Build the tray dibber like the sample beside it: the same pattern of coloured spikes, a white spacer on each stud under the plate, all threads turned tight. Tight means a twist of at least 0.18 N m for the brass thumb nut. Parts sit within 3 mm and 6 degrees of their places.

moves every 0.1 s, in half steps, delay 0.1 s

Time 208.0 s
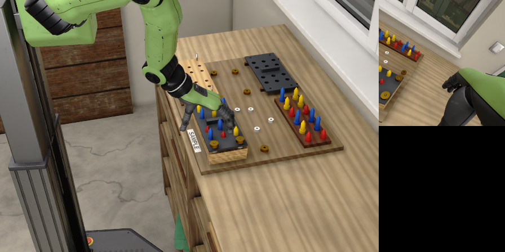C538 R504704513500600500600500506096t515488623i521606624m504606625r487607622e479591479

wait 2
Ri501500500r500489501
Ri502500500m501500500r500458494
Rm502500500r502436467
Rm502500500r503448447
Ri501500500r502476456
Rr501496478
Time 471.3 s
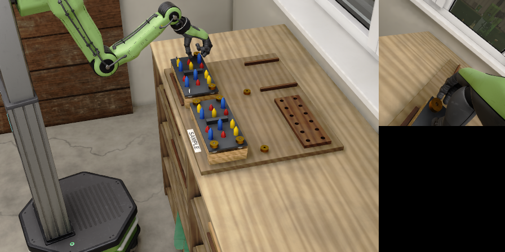C538 R498744684500600500590500543035t515522624i523571626m506572625r490540566e418724640

R472498525i500501500
R480498489500500500500
R496500468500510500500
R512502463500514500500
R515502460500518500500m499495499
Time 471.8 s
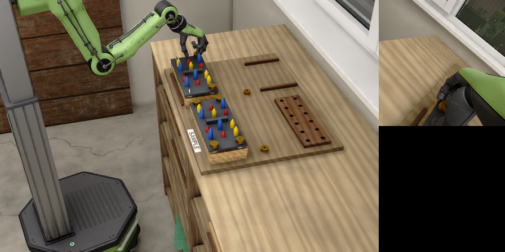C538 R497744681500600500592500540038t515522624i524574626m506575626r490540566e416725639

R514500462500516500500
R515500489500506500500i499496499m500498500
R515500522500494500500i499495499
R498500549500482500500
R479500555498478501500m500501500
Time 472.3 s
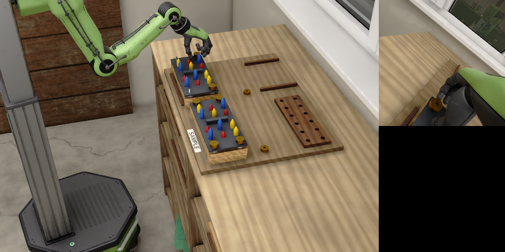C538 R498744684500600500590500543034t515522624i524571625m506571625r490540566e418724640

R473500527i500501500
R480498489500502500500
R496500468500510500500
R512500463500514500500
R515502460500518500500m500495499
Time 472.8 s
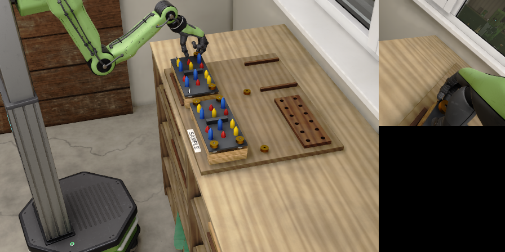C538 R496744682500600500591500541037t515522624i524572625m507576626r490540566e416725639

R514502462500516500500
R514500490500506500500i499496500m500498500
R515500522500494500500
R498500549500482500500i500497500m500501500
R479500555500478500500i500499500
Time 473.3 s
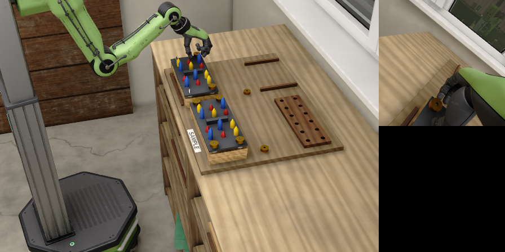C538 R498744684500600500590500543035t515522624i524571625m506572625r490540566e418724640

R472498525i500501500
R480498489500500500500
R496500468500510500500
R512502463501514502500
R515502462501516502500m499495499
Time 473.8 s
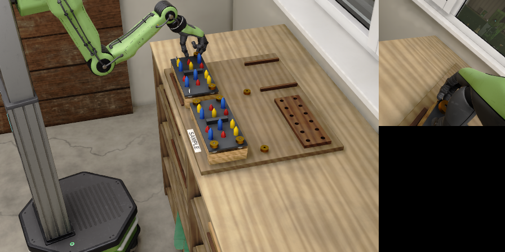C538 R496744682500600500591500541038t515522624i524572625m507576626r490540566e416725639

R514500464500516500500m499494499
R515500487500506500500i499497500m499498500
R515500521500494500500i499495499
R498500549500482500500i500498500m500501500
R479500555500478500500
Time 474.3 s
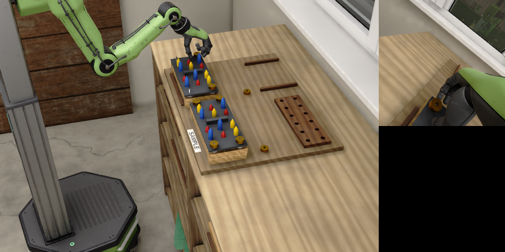C538 R498744684500600500590500543035t515522624i523571625m506571625r490540566e418724640

R474500525
R480500489500500500500
R496500468500510500500
R512500463500514500500
R515502460501516502500
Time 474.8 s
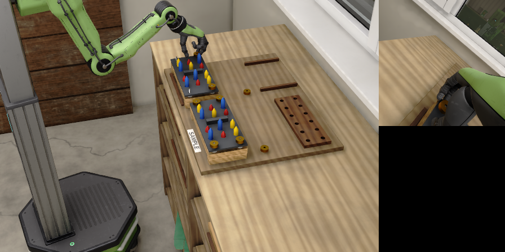C538 R497744681500600500592500540037t515522624i524573626m506574626r490540566e416725639

R514500462500516500500m500495499
R514500490500506500500i499497499m500498500
R515500521500494500500i499496499m500499500
R498500549500484500500i500497499m500501500
R479500555500478500500i500499500
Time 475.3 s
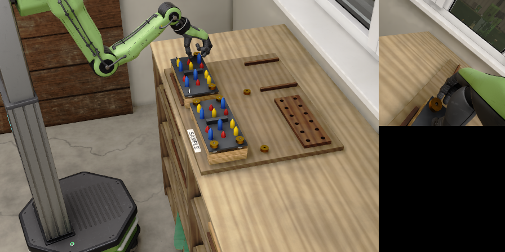C538 R499744682500600500591500541035t515522624i524571625m506571625r490540566e418724640

R473498527
R480498489500500500500i500501500
R496500468500510500500i500501500
R512502463501514502500
R515502462501516502500m499495499
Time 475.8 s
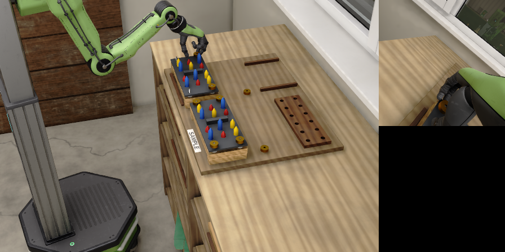C538 R496744682500600500591500541037t515522624i524572625m507576626r490540566e416725639

R514502462500516500500
R515500489500506500500i499497500
R515500521500494500500i499495500
R498498549500482500500m500501500
R479500555500478500500i500499500
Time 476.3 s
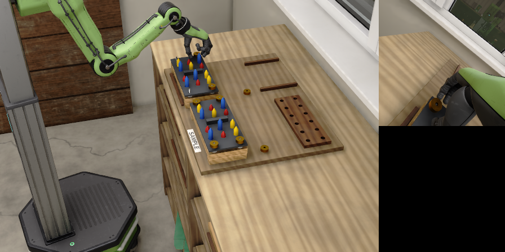C538 R498744684500600500590500543034t515522624i523571626m506572625r490540566e418724640

R473500527i500501500
R480500489500500500500
R496500468500510500500
R512500463500514500500
R515502460500516500500m500495500
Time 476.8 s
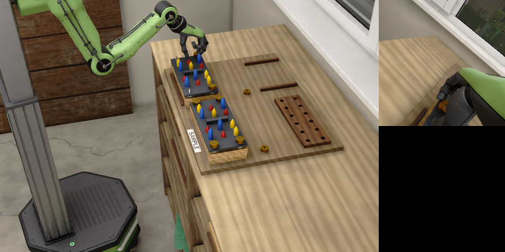C538 R496744682500600500591500541037t515522624i524572626m507576626r490540566e416725639

R514502462500516500500
R515500489501506502500m500498500
R518500517501496502500i499495499
R513498523500494500500m500501500
R505500511i500499500
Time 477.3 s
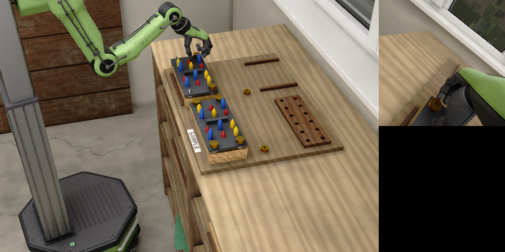C538 R500744681500600500593500538034t515522624i523571625m506572625r490540566e419724638

Ri500501500
hold
hold
hold
R485500526500488500500
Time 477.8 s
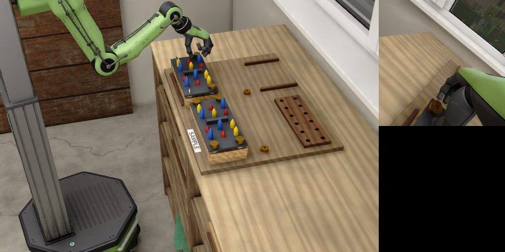C538 R500744681500600500593500538035t515522624i523572625m507572625r490540566e419724638

R470502545500480500500
R468500525
R479500492500500500500
R497500470500510500500
R512500463500514500500
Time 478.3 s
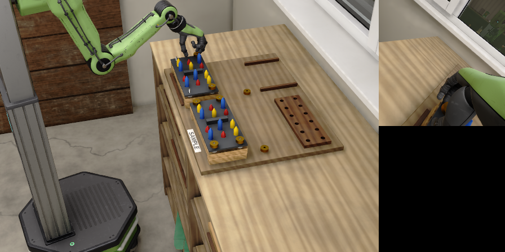C538 R496744682500600500591500542038t515522624i523572625m507577626r490540566e415725640

R517502459500516500500m499495499
R514502462500516500500m499493498
R515500489501506502500i499496500m499497499
R515500521501494502500i499494500m499500500
R498500549500482500500m500501501
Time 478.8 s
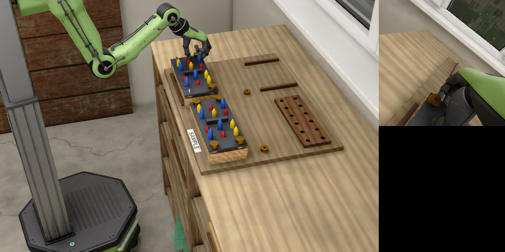C538 R499745679500600500593500537035t515522624i523572626m506571625r490540566e418725637

R479500555500478500500i500499500
R474498525i500501500
R479498488500500500500
R496500468500510500500
R512502463500514500500m500499499
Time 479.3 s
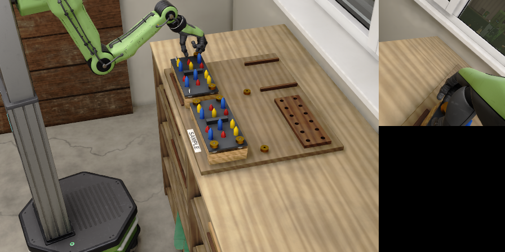C538 R496744682500600500591500542038t515522624i523572626m507577627r490540566e415725640

R515502460500516500500m499495498
R514502462500516500500m499494498
R514500490500506500500i499496499
R515500521500494500500i499494499m500500501
R498500549500484500500m500501501
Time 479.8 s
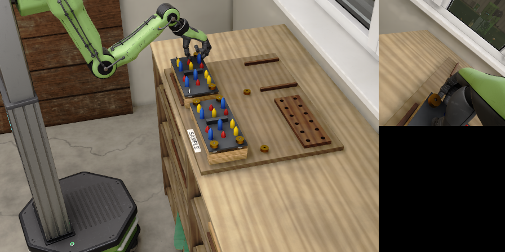C538 R499745679500600500593499537035t515522624i523572625m506571625r490540566e418725637

R479500555500478500500i500499500
R473500527
R480500489500500500500i500501500
R496500468501510502500
R512500463501514502500
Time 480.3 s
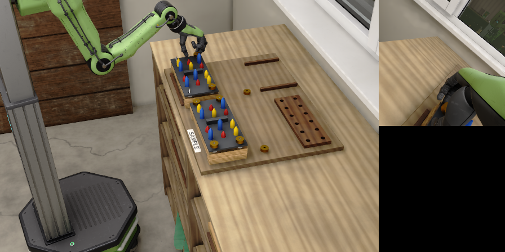C538 R495744683500600500590500543037t515522624i523571625m507577627r490540566e415725640

R515502460500516500500
R513500460500516500500m500494498
R515500487500506500500
R515500521500494500500i499495500m500499500
R498500549500482500500i500496500m500501501
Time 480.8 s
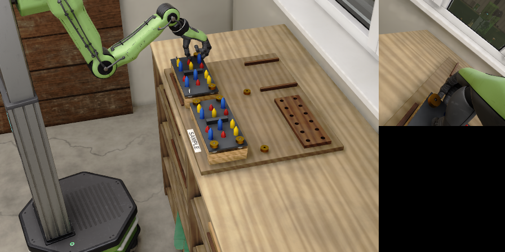C538 R499745679500600500593500537035t515522624i523572625m506571625r490540566e418725637

R479500555500478500500i500499500
R473500527m500501500
R480498489500500500500i500501500
R496500468500510500500
R512500463501514502500
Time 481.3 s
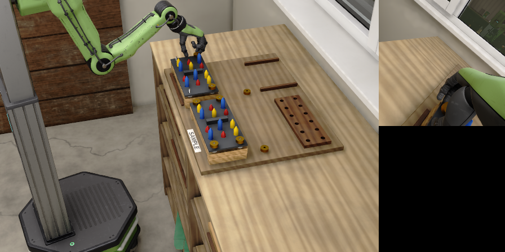C538 R495745683501600500590499543037t515522624i523571625m507577626r490540566e415725640

R515502460501518502500m499495499
R514500462500516500500m499493499
R515500487500506500500m500497499
R515500521500494500500i499494499m500499500
R498500549500482500500m500501500
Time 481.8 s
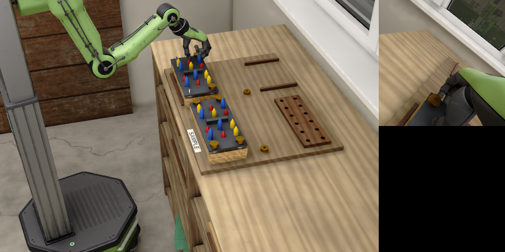C538 R499745679500600500593500537035t515522624i523572625m506570625r490540566e418725637

R479500555500478500500i500499500
R474500525i500501500
R480500489500500500500
R496500468500510500500
R512500463500514500500
